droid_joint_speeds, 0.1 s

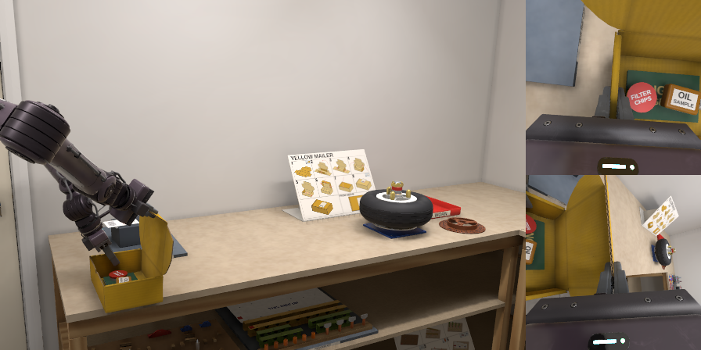R joints 74 59 -114 114 6 -21 9, 531 -91 253, 67 53 -52, 61 0 79, 2. L joints 46 37 -94 95 -28 -54 116, 457 103 53, 47 0 -88, 0 -100 0, 9. Torso joints 934. Base. Camera 194 -1441 664, 44 87 -22, 89 -45 1

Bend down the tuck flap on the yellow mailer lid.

[-0.44, -0.16, -0.16, -0.23, 1.20, 0.10, -0.95, 1.00, 0.00, 0.00, 0.00, 0.00, 0.00, 0.00, 0.00, 0.95, 0.000, 0.000, 0.000, 0.00]
